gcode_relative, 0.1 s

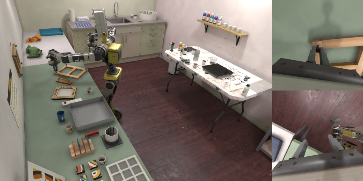R 320 -320 121, 0 0 -100, -99 13 0, 70. L 574 156 56, 0 1 -100, -43 -90 -1, 14. Base. Camera -582 1846 1097, 11 -82 -56, -98 -18 6

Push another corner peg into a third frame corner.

T2 G91 G1 X0.2 Y-0.3 Z-2.2 A0.0 B0.0 C0.0 S0.0
